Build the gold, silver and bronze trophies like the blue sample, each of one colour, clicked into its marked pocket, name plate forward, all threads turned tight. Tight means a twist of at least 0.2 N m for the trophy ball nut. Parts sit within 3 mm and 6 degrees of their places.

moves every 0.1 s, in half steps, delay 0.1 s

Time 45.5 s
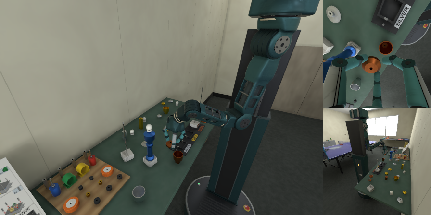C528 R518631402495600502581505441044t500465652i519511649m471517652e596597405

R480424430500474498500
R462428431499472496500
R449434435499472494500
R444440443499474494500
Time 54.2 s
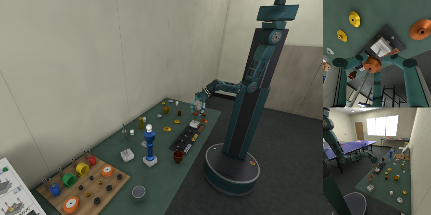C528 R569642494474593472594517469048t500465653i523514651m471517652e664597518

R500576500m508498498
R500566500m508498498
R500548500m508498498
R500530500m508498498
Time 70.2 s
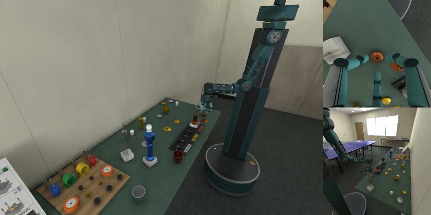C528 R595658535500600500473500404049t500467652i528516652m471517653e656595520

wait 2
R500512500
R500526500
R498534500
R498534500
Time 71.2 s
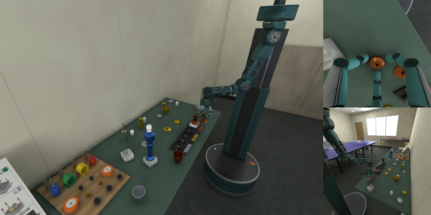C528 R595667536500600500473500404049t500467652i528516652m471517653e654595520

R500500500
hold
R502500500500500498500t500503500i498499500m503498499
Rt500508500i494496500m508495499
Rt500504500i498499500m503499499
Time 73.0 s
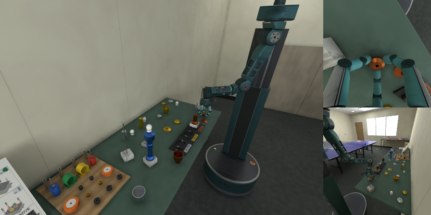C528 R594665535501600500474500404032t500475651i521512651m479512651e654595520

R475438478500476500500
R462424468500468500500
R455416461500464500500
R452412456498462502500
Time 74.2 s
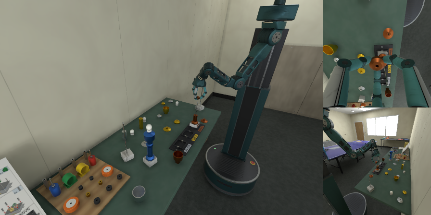C528 R569614510499600499545499411032t500475651i521512651m479512651e636587510

R480450432500462500500
R489466425500462500500
R497480427502464498500
R501496441502470498500
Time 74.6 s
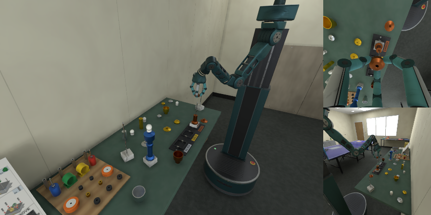C528 R565605496499600499568500426032t500475651i521512651m479512651e630582504

R500508460500476500500
R499518478500486500500
R499520492500494500500
R500514498
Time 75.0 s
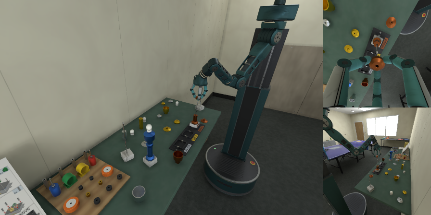C528 R565607488500600500578500437032t500475651i521512651m479512651e631582500

R500508500
hold
Ri489493495
hold
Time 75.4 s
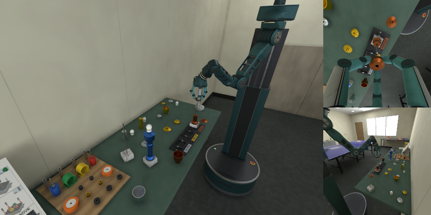C528 R565608488500600500578500438032t500475651i521512651m479512651e632583500

hold
R502508512
R505516523
R503520519
R501520508
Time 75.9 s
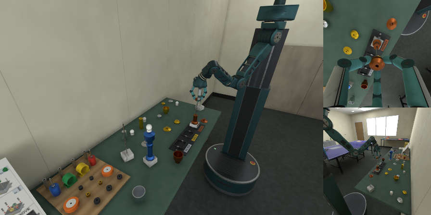C528 R566611491500600500578500438032t500475651i521512651m479512651e633584502

R500522502
R500524498
R500532498
R500546500
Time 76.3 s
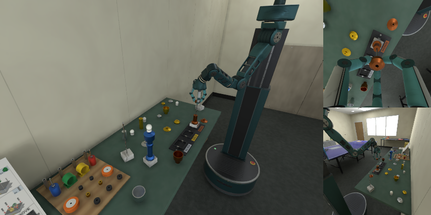C528 R566615491500600500578500438032t500475651i521512651m479512651e635585503

R502564500
R502578500
R500578500t500508497i488492494
R500570500i488492494
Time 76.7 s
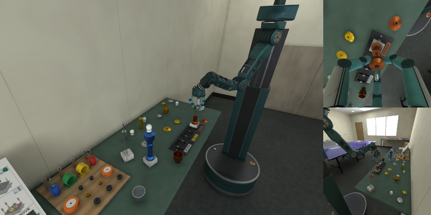C528 R566630492500600500578500438032t500475651i521512651m479512651e638587504

R500552500t500509496i487491493m512493494
R500536500t500511496i485490492m514492493
R500518500i484490492m515491493
Ri484490492
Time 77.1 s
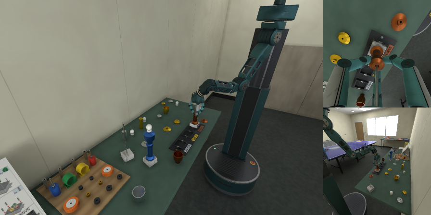C528 R566640491500600500578500438032t500475651i521512651m480512651e640588505

Rt500512495i484490492
hold
Rt500509496i488492494m511493495
Rt500503499i496497498m504498498
Rt500499500i501500500m499500500
Rt500499500
Rt500498500i501501500m499501500
Rt500498500i502501500m498501500
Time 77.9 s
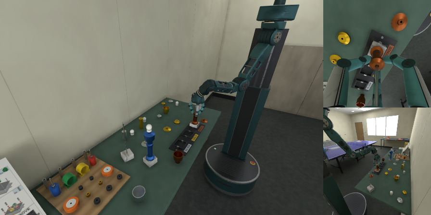C528 R566640492500600500578500438035t500474651i522513651m478513651e640588505

Rt500494500i505503500m494503500
Rt500488501i511506501m489506501
Rt500484501i515508501m485509501
Rt500482501i517510501m483510501
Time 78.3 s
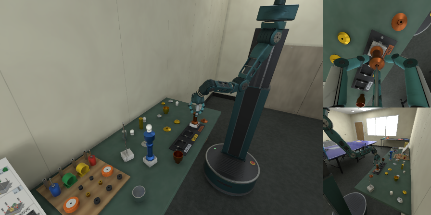C528 R566640492500600500578500438047t500467652i527516652m473516651e640588505

Rt500485500i515508500m485509500
Rt500490500
Rm495503500
hold
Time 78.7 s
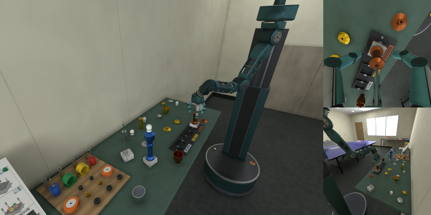C528 R566640492500600500578500438088t500448652i545526652m455526652e640588505

R500496500
R500478500
R500452500
R500426500
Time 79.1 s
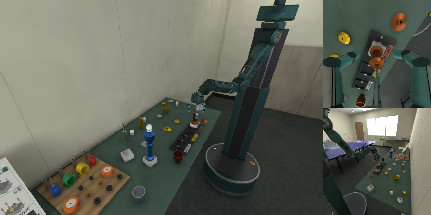C528 R566638492500600500578500438091t500446653i547527652m453527652e640588505

R500410500
R500404500
R500410500
R500430500
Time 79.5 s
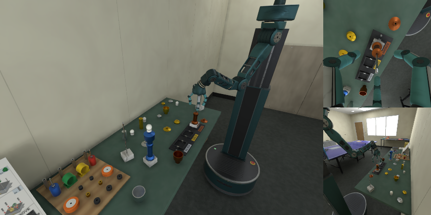C528 R566621492500600500578500437091t500446653i547527652m453527652e637586504

R500452502498504500500
R499468504493512503500
R499476508489522504500
R500484514487528506500
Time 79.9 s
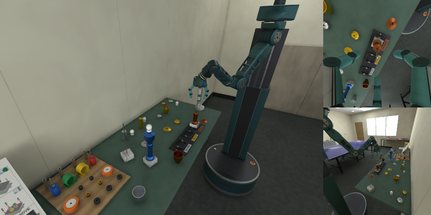C528 R566609492499600498576500435091t500446653i547527652m453527652e633584503

R501490520487532508500
R502498525487534508500
R502502525487536506500
R502506525487536506500
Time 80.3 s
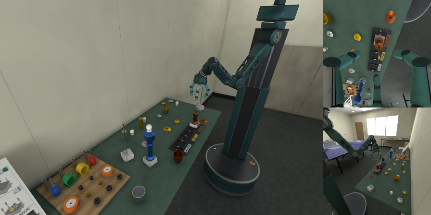C528 R566607495492599489559496420091t500446653i547527652m453527652e633585505

R504510527487536508500
R506514527487534508500
R508516526487534506500
R510520524489534506500
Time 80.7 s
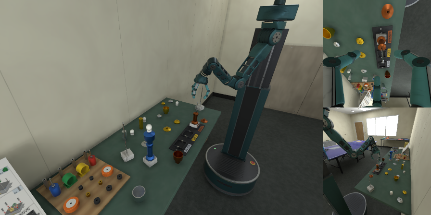C528 R566609501483597483537490408091t500446653i547527652m453527652e636587509

R513524522489536506500
R515526521489536508500
R515526523487536508500
R517528523487536506500
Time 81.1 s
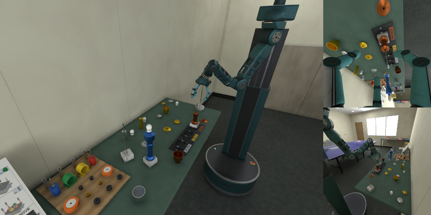C528 R568613505473594480513483402091t500446653i547527652m453527652e642590512

R517528523489536506500
R517526523489534506500
R517526521489534508500
R517526521489536508500
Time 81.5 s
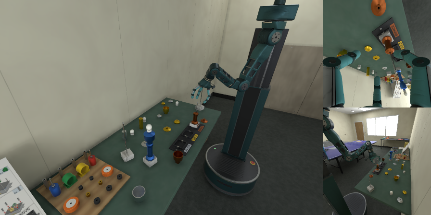C528 R571619510463591480489474404091t500446653i547527652m453527652e649593515

R519526523489536506500
R519526523489536506500
R519526521489536506500
R519524521489536506500
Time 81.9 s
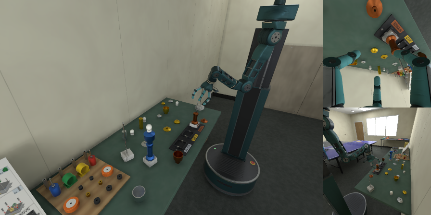C528 R575624515453587484466465413091t500446653i547527652m453527652e656595517

R521524521489536506500
R521522521491536507500
R521522521491536507500
R521522523491536507500
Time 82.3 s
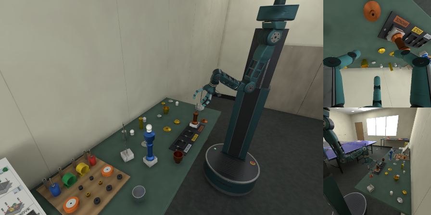C528 R579629520445583490447457427091t500446653i547527652m453527652e663597519

R521520521489536506500
R523520522489536504500
R523520522491536505500
R523520522491536505500
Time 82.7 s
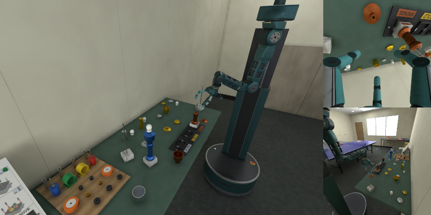C528 R583633525440580500432449447091t500446653i547527652m453527652e669597520

R521520521491536505500
R521520521491538505500
R523520522491538507500
R523520520491536507500
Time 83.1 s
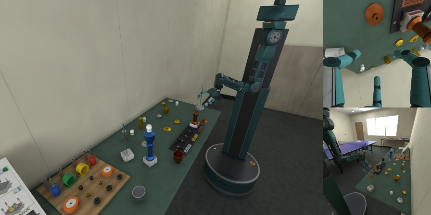C528 R588638530439578511423444470091t500446653i547527652m453527652e674598520

R523518520491536505500
R523518522491536505500
R521518521491536505500
R521518519491536505500
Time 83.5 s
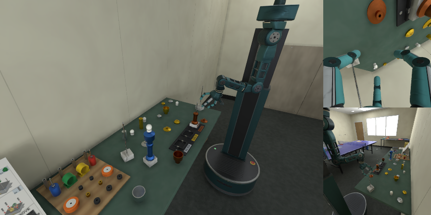C528 R593642534440577522421439495091t500446653i547527652m453527652e678598520

R523516520491538505500
R523516522491538505500
R523516522491536505500
R521516519491536505500
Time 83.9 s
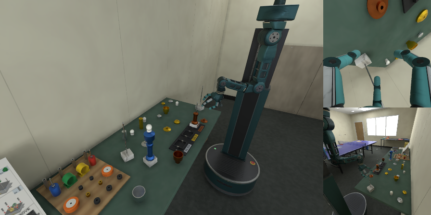C528 R597645539445576533425437520091t500446653i547527652m453527652e682598520

R521516519491536505500
R521516519491538503500
R521516519491538503500
R519516519493536505500
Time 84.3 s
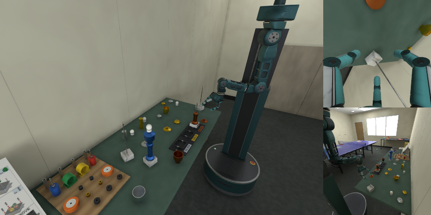C528 R602649544453577542436437543091t500446653i547527652m453527652e684597519

R517514519493534505500
R512512514493528503500
R509508509496520501500
R503504505498512502500
